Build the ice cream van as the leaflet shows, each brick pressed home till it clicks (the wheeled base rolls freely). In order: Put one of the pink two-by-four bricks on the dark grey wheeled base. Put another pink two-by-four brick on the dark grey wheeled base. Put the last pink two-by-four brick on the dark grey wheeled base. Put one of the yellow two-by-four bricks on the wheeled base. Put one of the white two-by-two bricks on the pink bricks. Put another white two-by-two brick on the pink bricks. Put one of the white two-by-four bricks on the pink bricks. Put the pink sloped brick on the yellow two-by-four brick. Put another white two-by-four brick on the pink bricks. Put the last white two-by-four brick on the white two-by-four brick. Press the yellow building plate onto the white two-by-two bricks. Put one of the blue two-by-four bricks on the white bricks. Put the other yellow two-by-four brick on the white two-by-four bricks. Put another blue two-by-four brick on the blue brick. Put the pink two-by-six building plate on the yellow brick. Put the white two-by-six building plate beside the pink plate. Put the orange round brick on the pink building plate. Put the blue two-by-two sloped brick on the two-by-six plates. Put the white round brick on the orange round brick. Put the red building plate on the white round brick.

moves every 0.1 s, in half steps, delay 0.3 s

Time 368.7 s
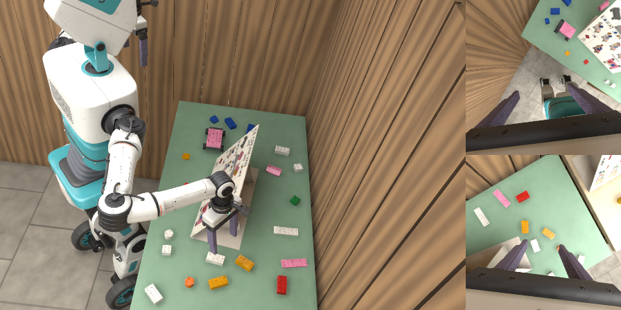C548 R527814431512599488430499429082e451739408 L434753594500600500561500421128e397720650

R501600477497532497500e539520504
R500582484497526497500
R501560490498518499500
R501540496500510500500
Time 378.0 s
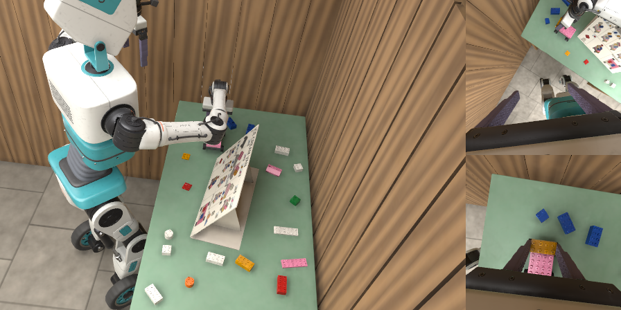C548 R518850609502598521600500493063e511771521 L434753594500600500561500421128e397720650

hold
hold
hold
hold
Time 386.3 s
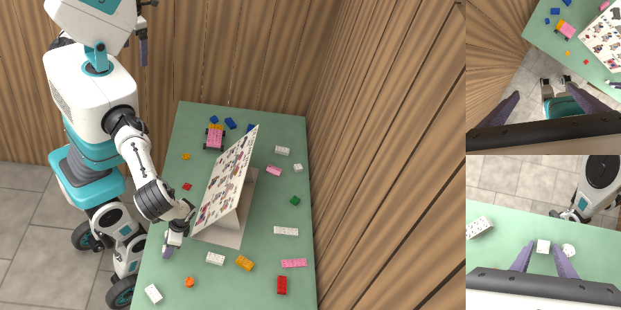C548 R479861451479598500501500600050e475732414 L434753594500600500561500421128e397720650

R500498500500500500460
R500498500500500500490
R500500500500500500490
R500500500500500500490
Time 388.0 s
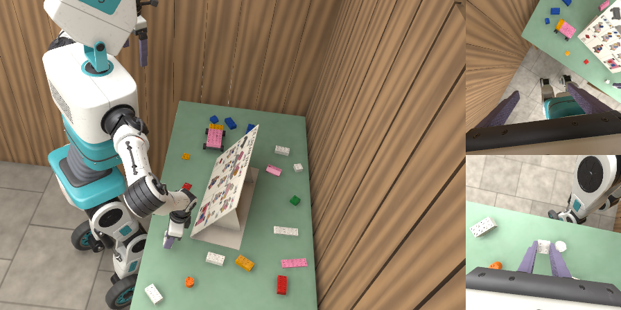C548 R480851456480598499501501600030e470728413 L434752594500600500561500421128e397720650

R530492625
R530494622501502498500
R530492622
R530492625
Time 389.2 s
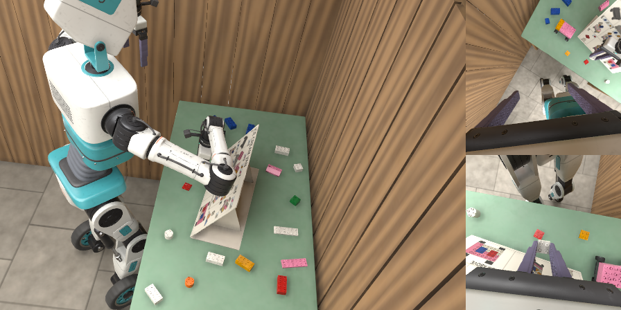C548 R499842536478598499503502600030e519763459 L434753594500600500561500421128e397720650

R530492622503502497500
R530492622
R530496620
R527508604
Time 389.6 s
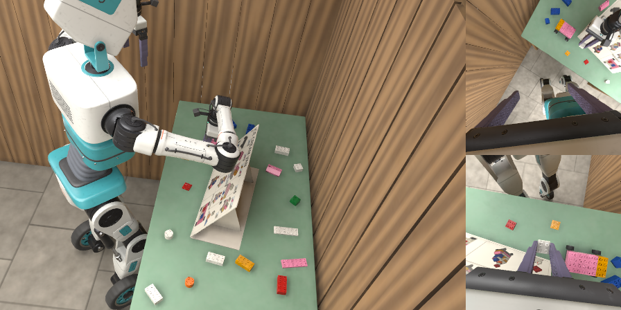C548 R506840563478598499504502600030e522766486 L434753594500600500561500421128e397720650

R522520582503502497500
R515530547
R509532518
R505522504
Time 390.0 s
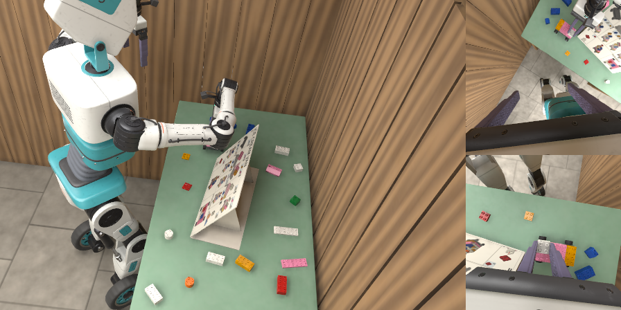C548 R511840588478598499505502600030e517766512 L434753594500600500561500421128e397720650

R503508500500500500500
R501502498
hold
hold
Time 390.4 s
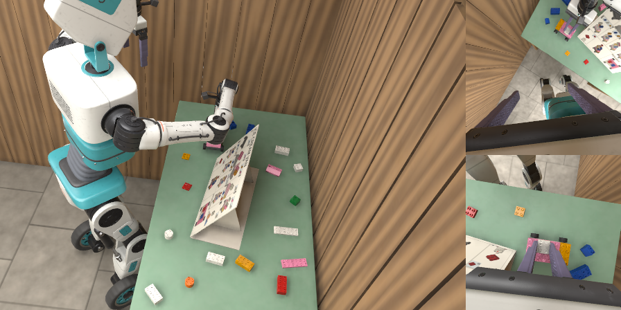C548 R513845592480598500506501600030e514768519 L434753594500600500561500421128e397720650

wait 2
R502500501502500501500
R502502501502502501500
R500506500
R500506500
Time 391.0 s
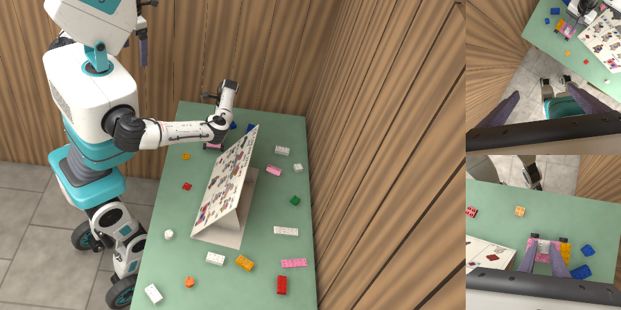C548 R513846592479598500506501600030e513768519 L434753594500600500561500421128e397720650

R500508500
R500508500
hold
hold
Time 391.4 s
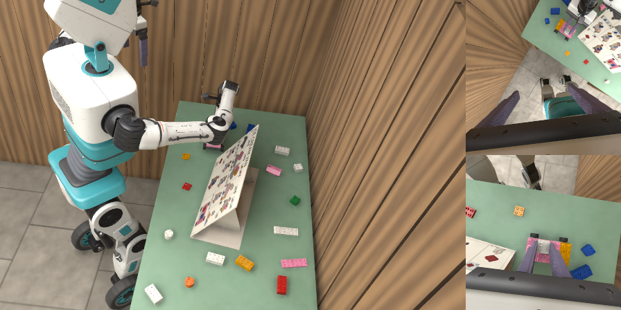C548 R513847592479598501507501600030e513769519 L434753594500600500561500421128e397720650

R500502500
hold
hold
R500510500
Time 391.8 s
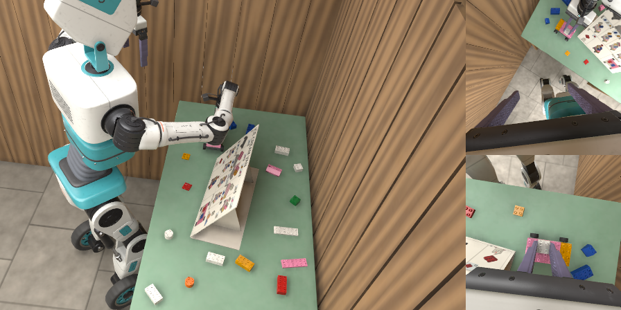C548 R513847592479598501507501600030e513769519 L434753594500600500561500421128e397720650

R500516500
R500524497
R501530496
R500532494
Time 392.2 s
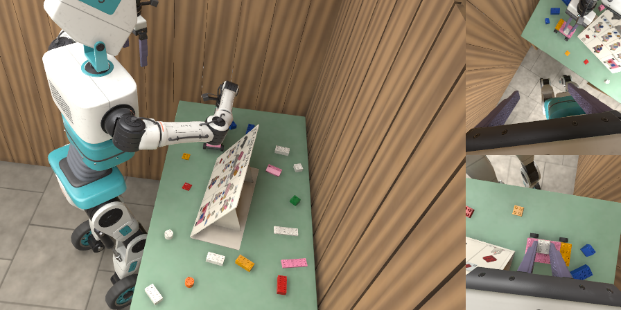C548 R513847593479598502507500600030e513769519 L433752594500600500561500421128e397720650

R499530492
R499520492
R499512492
R500510494
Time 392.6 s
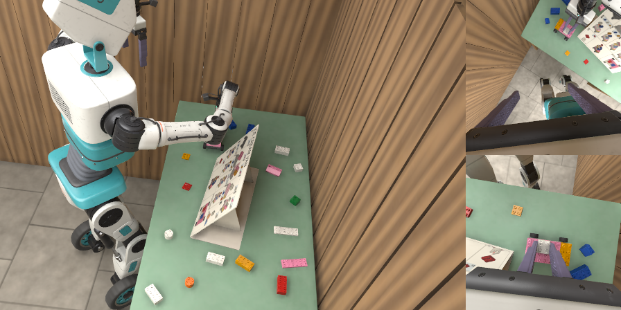C548 R513847593479598502507499600030e513769520 L433753593500600500561500421128e397720650

hold
hold
hold
R500502497
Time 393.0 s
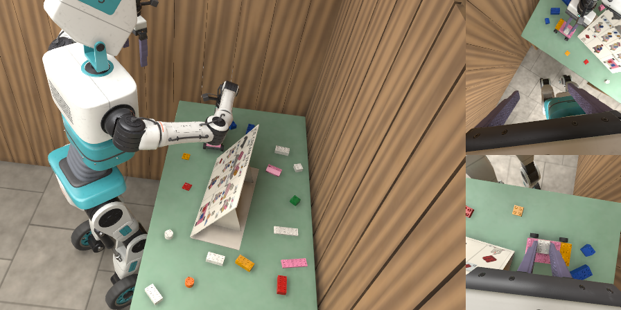C548 R513847593479598502507500600030e513769519 L434753594500600500561500421128e397720650

R500496497
R500494500
hold
R500502500
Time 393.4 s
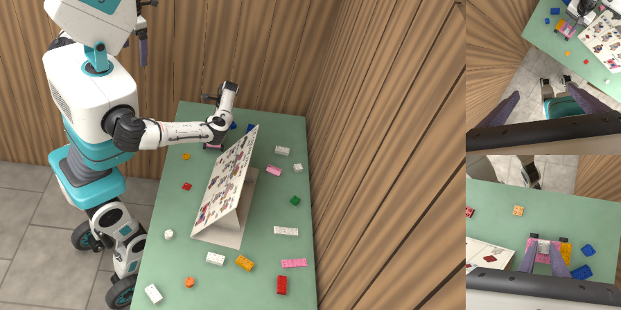C548 R513847592479598501507500600030e513769519 L434753594500600500561500421128e397720650

R500508500
hold
hold
hold
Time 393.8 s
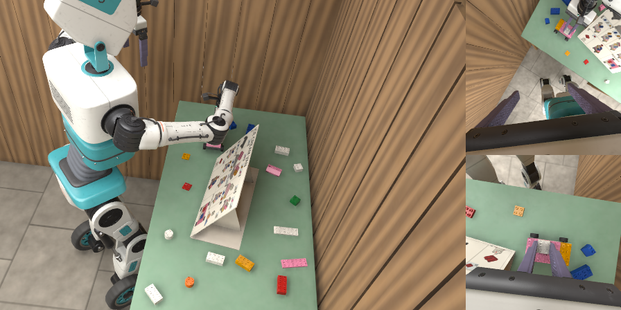C548 R513847592479598501507501600030e513769519 L434752594500600500561500421128e397720650

hold
hold
R500498500
R500494500
hold
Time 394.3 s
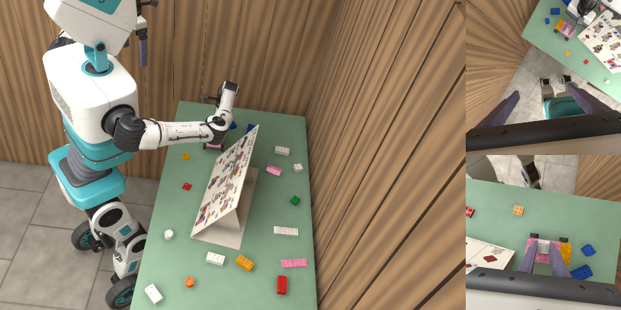C548 R513847592479598501507500600030e513769519 L434753594500600500561500421128e397720650

hold
R499504502
R499508502
R500508500
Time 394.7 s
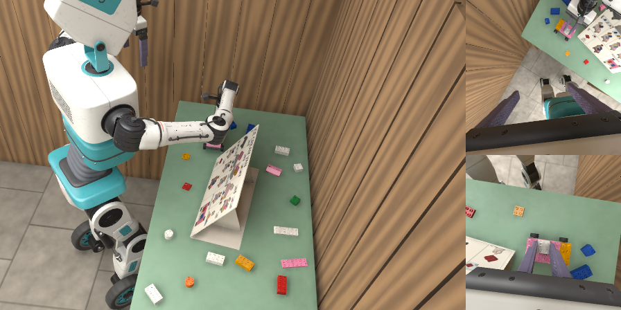C548 R513847592479598501507501600030e513769519 L434753594500600500561500421128e397720650

hold
hold
hold
hold
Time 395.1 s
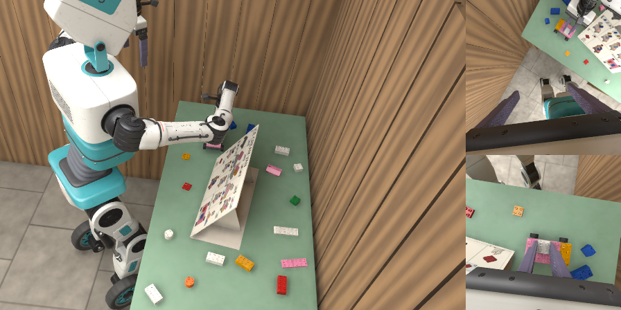C548 R513847593479598501507501600030e513769519 L434753594500600500561500421128e397720650

R501512498
R501520498
R500528497
R501534496
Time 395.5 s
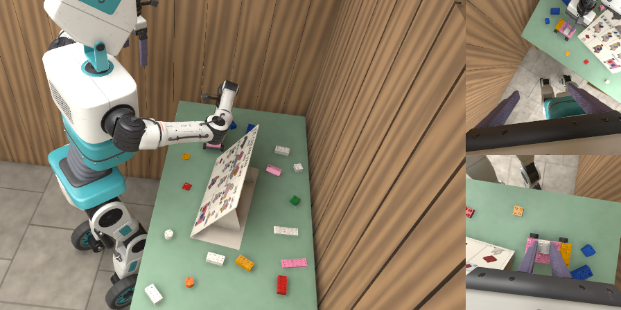C548 R513847593479598501507500600030e513769519 L434753594500600500561500421128e397720650

hold
hold
R499522492
R501514490
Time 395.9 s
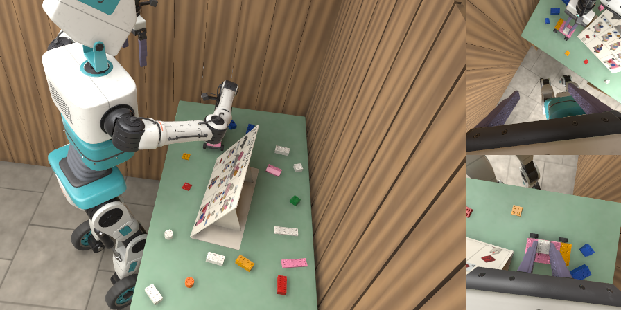C548 R513847594479598502506500600030e512769520 L433752593501600500561500421128e397720650

R501512493
hold
hold
hold
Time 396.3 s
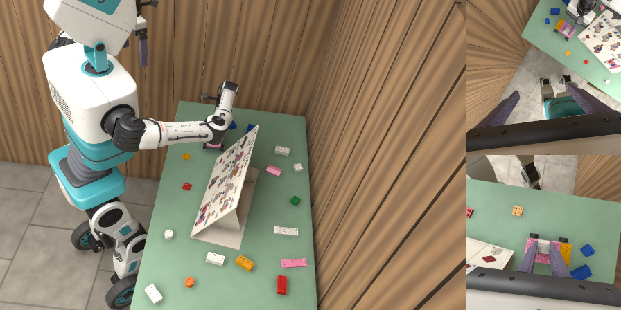C548 R513847593479598501507500600030e513769520 L434753594500600500561500421128e397720650

R501502498
R501496498
hold
hold
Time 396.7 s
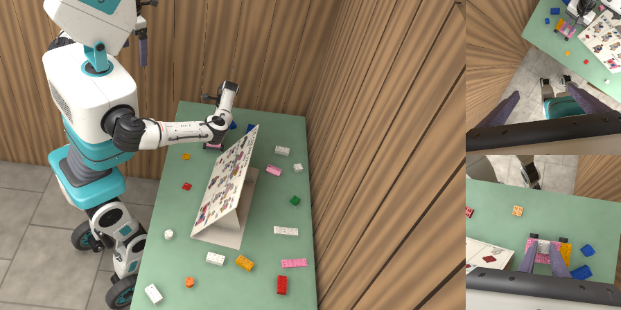C548 R513847593479598501507500600030e513769519 L433752594500600500561500421128e397720650

hold
R500502500
R500506500
R500508500
hold
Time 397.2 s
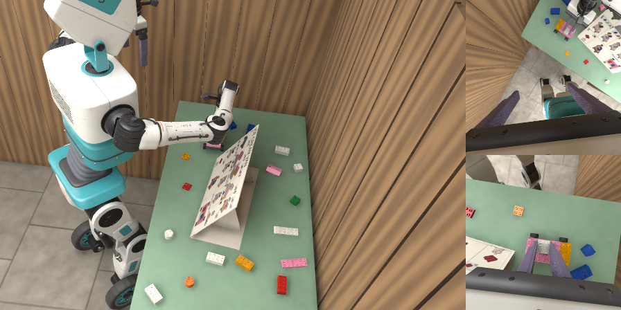C548 R513847593479598501507501600030e513769519 L434752594500600500561500421128e397720650

hold
hold
hold
hold
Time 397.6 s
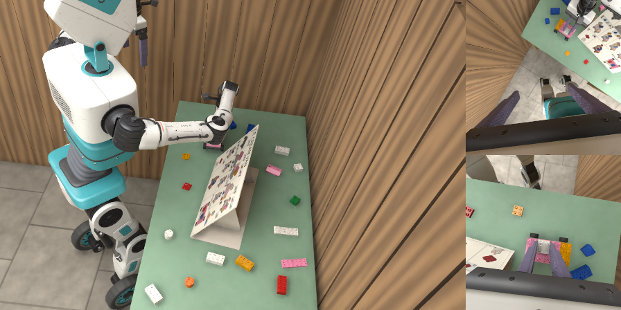C548 R513847593479598501507500600030e513769519 L434752594500600500561500421128e397720650

R500512497
R500520497
R500528497
R500534494
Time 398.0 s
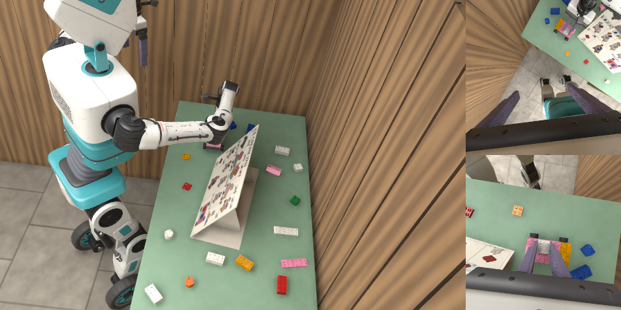C548 R513847593479598501507500600030e513769519 L434753594500600500561500421128e397720650

R499536492
R501534490
R500516494
R499506492
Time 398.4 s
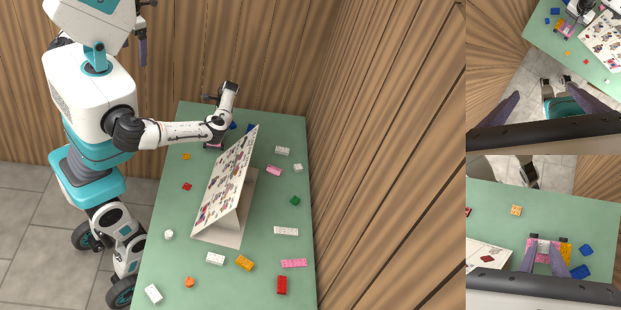C548 R513848593479598502506499600031e513769520 L433752593500600500561500421128e397720650

R500504494
hold
hold
hold
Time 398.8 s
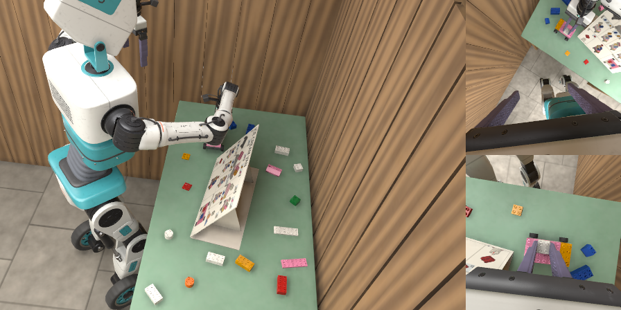C548 R513849593479598502506500600030e513770519 L434753594500600500561500421128e397720650

R500504497498500499514
hold
hold
hold
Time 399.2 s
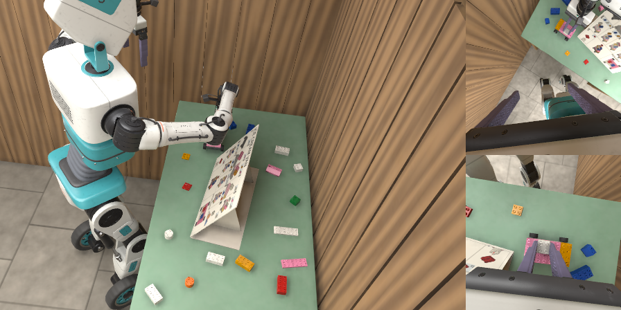C548 R513849593479598502506500600030e513770519 L434752594500600500561500421128e397720650

hold
hold
hold
R500480500
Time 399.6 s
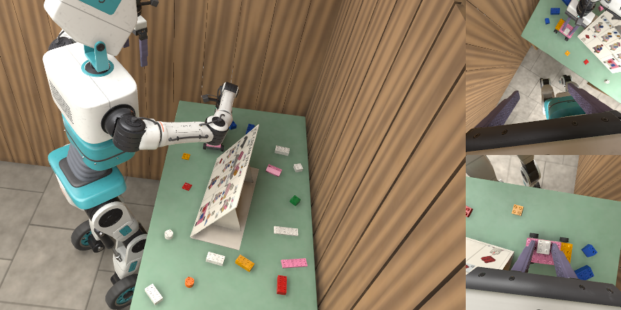C548 R513849593479598501507500600044e513770519 L434753594500600500561500421128e397720650

R497456500
R490430502
R480410502
R465398502
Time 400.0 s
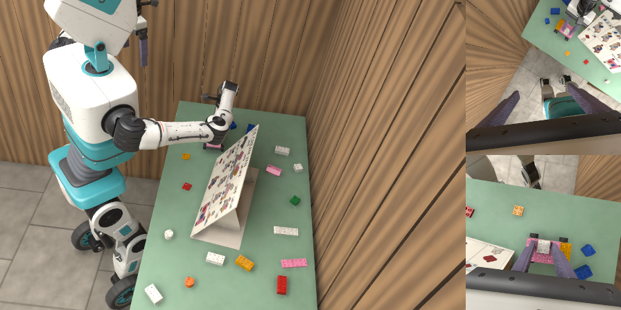C548 R513846593479598501506500600044e513769519 L434753594500600500561500421128e397720650

R455394504
R449394504
R448394503
R448396503
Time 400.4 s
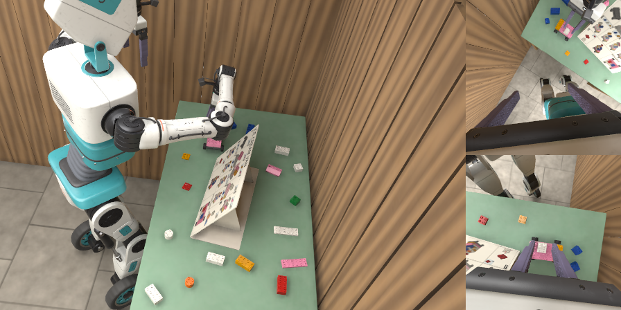C548 R507825593480598502507500600044e516761517 L434753594500600500561500421128e397720650

R449400504
R456414502
R465428502
R475448502
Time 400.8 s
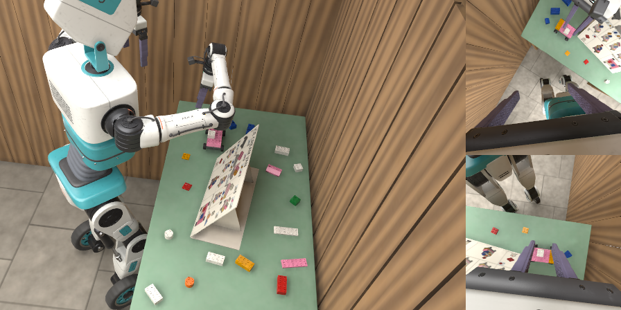C548 R496802594480598501507500600044e517750519 L434753594500600500561500421128e397720650

R485468503
R492486501
hold
hold
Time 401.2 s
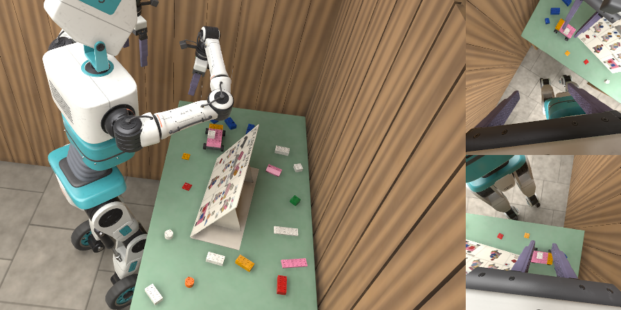C548 R489788594479598501506500600044e515742522 L434753594500600500561500421128e397720650

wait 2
B500500501
B500500507
B500500517
B500500528
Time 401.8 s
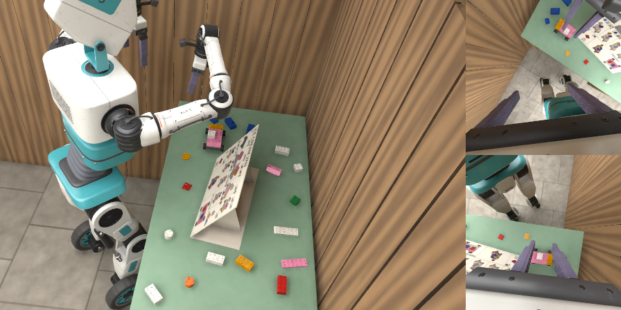C548 R488787594479598501506500600044e515741523 L434753594500600500561500421128e397720650

R499500502 B500500539
B500500550
R499500502 B500500558
B500500565
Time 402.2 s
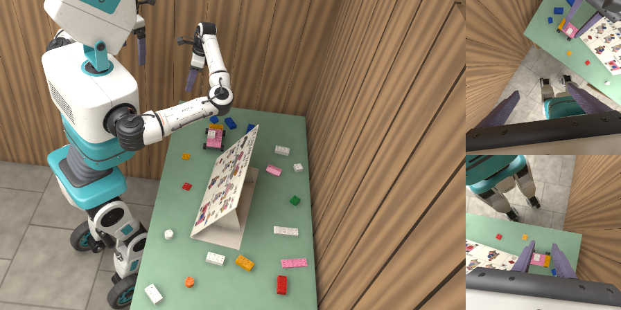C548 R485787599479598500502500600044e515741528 L430753595500600500565500424128e391720649

B500500570
L497500500 B500500574
B500500575
B500500575
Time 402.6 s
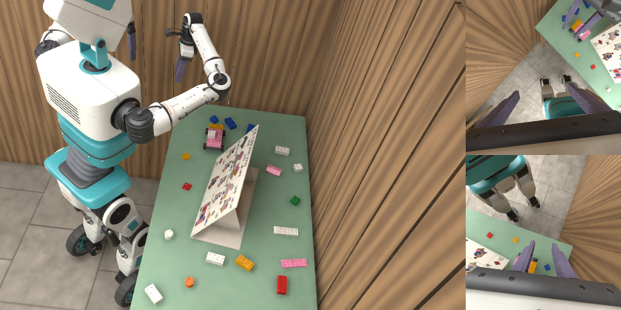C548 R470787612479598496484500599044e512741548 L418753599500600500577500436128e369720646

B500500573
B500500568
B500500562
B500500555
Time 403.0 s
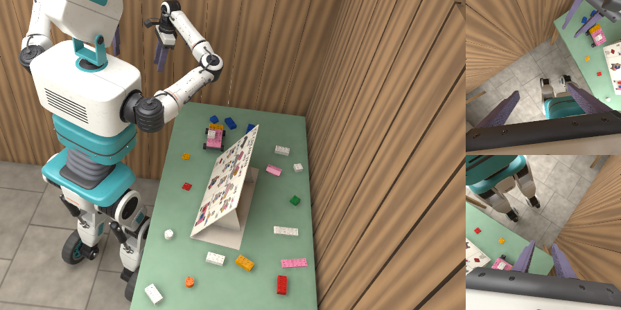C548 R448787626481598491462501592044e504741574 L400753601500600500590500456128e342720635

L503500500 B500500546
B500500536
B500500524
B500500513
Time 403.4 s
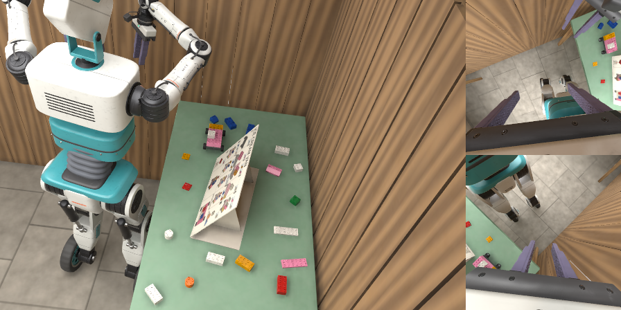C548 R427787633483598488444501583044e492741593 L385753600501600500597500474128e322720622

R503500500
L502500501
hold
L500500500
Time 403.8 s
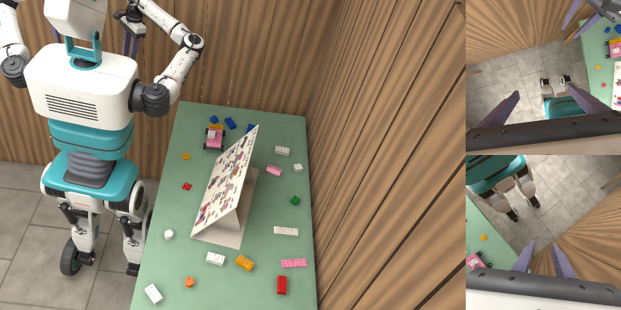C548 R418787635484598487438501578044e486741600 L379753598500600500598500482128e314720615

hold
hold
R522504495501502498506
R546510489e547496482
R575516482503504497500e571490469
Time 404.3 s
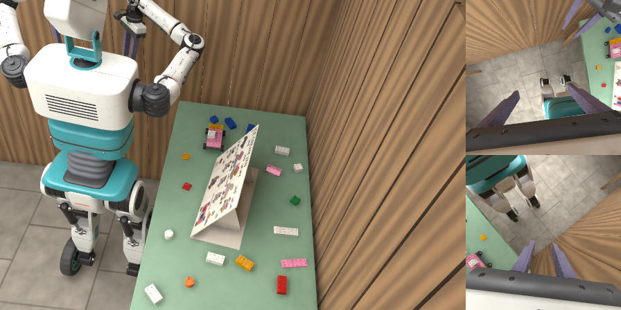C548 R419787635484598487438500578044e487741600 L379753598500600500598500482128e314720615

R596518476504504495500e587498456
R610522472501504496500
R617524473501506496500
R620524473502506494500
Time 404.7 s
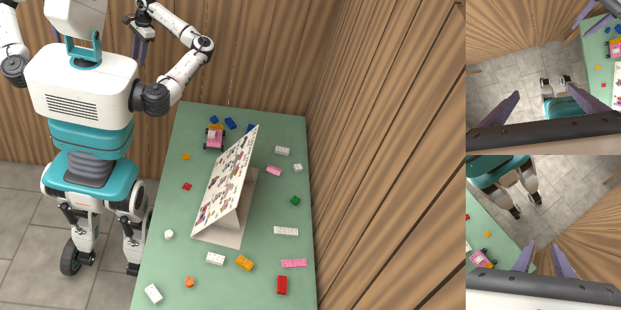C548 R431789632486598489440500580050e496740596 L379753598500600500598500482128e314720615

R620524470504506493500
R620524470504506493500
R618524472502506494500
R618524472502506494500
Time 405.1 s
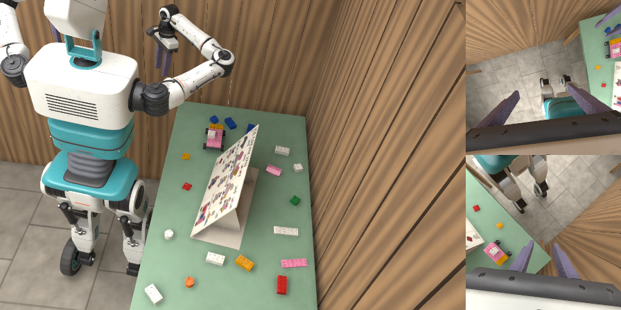C548 R457794626488599493443500582050e516743582 L379753598500600500598500482128e314720615

R620524473502506494500
R620524470501506493500
R618524472502506491500
R618524472504506493500
